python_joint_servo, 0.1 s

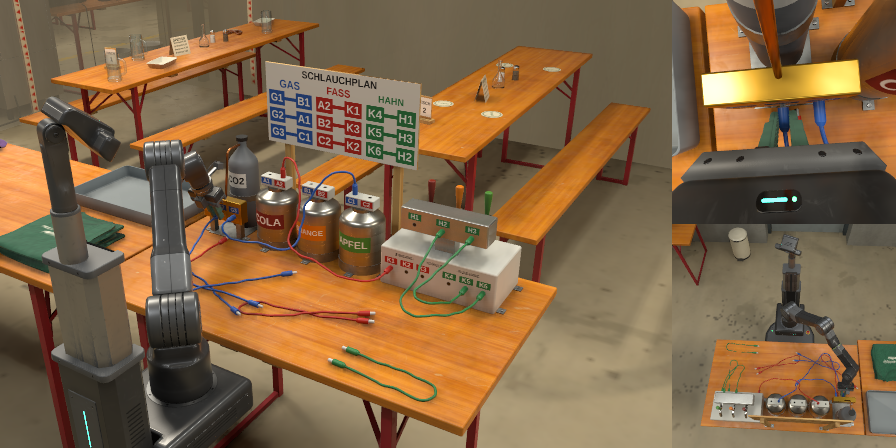R joints -43 61 48 -21 54 53, 698 421 90, 43 0 -90, 0 -100 0, 14. Torso joints 374. Base. Camera -946 -1060 1099, 76 48 -43, 53 -85 -1
arm.servo_j([-0.747, 1.066, 0.840, -0.368, 0.937, 0.918])
arm.gripper.move(0.014)
torso.move(0.374)
base.move(0.000, 0.000, 0.000)

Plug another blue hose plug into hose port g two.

arm.servo_j([-0.738, 1.086, 0.801, -0.370, 0.941, 0.904])
arm.gripper.move(0.000)
